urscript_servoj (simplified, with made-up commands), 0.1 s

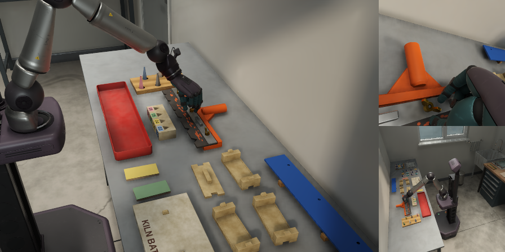R joints 2 27 -2 100 -44 29 72, 596 -89 899, 0 1 -100, 76 -65 0, 12, tips 15 28 124, 15 65 125, 6 43 74, -10 40 66, -22 39 59. Torso joints 591. Base. Camera 201 -1131 1578, 29 77 -56, 94 -34 1
servoj([0.0350, 0.4733, -0.0371, 1.7457, -0.7734, 0.5068, 1.2528])
rq_move(224)
set_thumb([0.015, 0.028, 0.124])
set_index([0.015, 0.065, 0.125])
set_middle([0.006, 0.043, 0.074])
set_ring([-0.010, 0.040, 0.066])
set_little([-0.022, 0.039, 0.059])
set_torso([0.591])
set_base([0.000, 0.000, 0.0000])

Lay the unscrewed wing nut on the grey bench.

servoj([0.0354, 0.4722, -0.0370, 1.7460, -0.7740, 0.5070, 1.2526])
rq_move(236)
set_thumb([0.015, 0.030, 0.124])
set_index([0.015, 0.062, 0.125])
set_little([-0.021, 0.039, 0.059])
